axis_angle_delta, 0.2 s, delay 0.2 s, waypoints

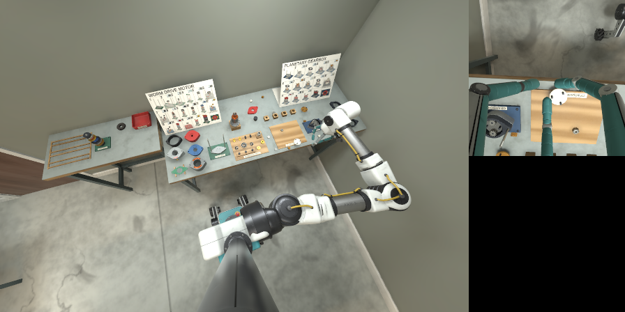R 325 -636 144, 0 0 -100, 50 86 0, 26, tips 0 -20 199, 17 10 200, -16 10 200. Base. Camera 83 -30 1012, 34 -11 -93, -33 -94 -1

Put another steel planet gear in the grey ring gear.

position: 3.8 1.8 -2.0; rotation: -0.73 -0.69 -0.02 0.3; gripper: 2.6; thumb: 0.0 0.0 0.0; index: 0.0 0.0 0.0; middle: 0.0 0.0 0.0
base: 0.0 0.0 0.0
